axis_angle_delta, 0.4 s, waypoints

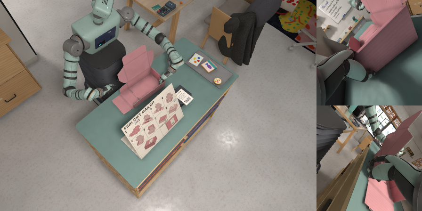R 427 -226 867, 1 27 -96, 4 96 27, 0, tips 27 66 80, 24 93 102, 4 34 54. L 610 117 835, -4 -15 -99, 0 99 -15, 4, tips 13 -36 103, 17 -52 104, 4 -53 103. Base. Camera 1184 -609 2239, -29 36 -89, 71 70 5

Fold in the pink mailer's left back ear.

right position: 1.8 1.8 -1.0; rotation: -0.80 0.52 -0.28 0.1; thumb: 0.1 0.0 0.0; index: 0.0 -0.1 0.0; middle: 0.0 -0.1 0.0
left position: 0.0 0.1 -0.3; rotation: -0.12 0.93 0.35 0.3; gripper: 0.0; thumb: 0.6 -2.4 -1.3; index: 0.0 1.6 -0.7; middle: 0.0 0.6 -0.3
base: 0.0 0.0 0.0
